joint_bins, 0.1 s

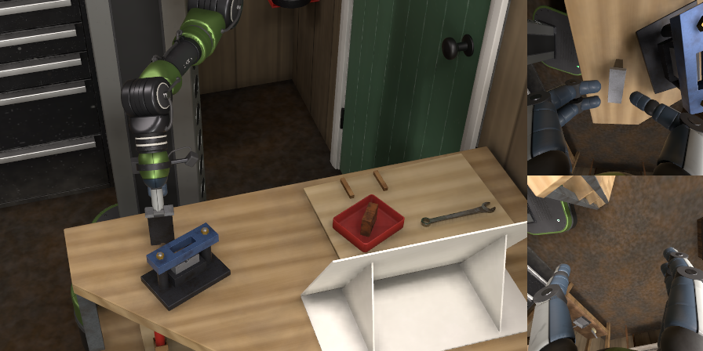R joints -2 55 20 1 -115 2, 660 -198 184, 0 0 -100, 100 0 0, 126, tips 0 -75 146, 12 74 147, -12 74 147. L joints -15 -4 99 -18 -64 -149, 484 142 108, -7 -1 -100, 97 22 -7, 36, tips 0 27 130, 12 -26 131, -12 -26 131. Torso joints 828. Base. Camera 1667 448 1285, -74 -6 -67, -8 100 0

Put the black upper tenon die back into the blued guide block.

128 128 128 128 128 128 255 128 128 128 128 128 128 128 128 128 128 128 122 127 133 130 72 128 128 128 128 128 128 128 128 128 128 128 128 128
